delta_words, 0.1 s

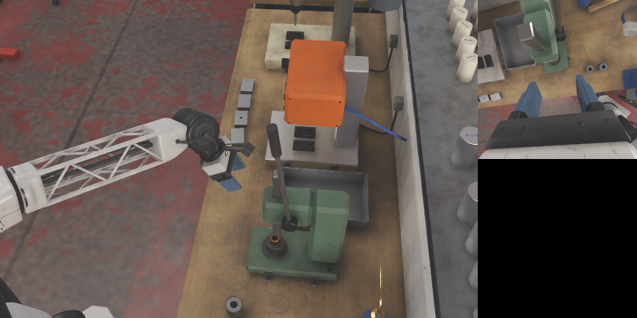R -60 1063 867, 47 88 -7, -15 0 -99, 60. Camera 1502, -4 75 66, 100 5 0

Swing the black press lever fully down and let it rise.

R right 5 up 55 near 7 tipleft 2
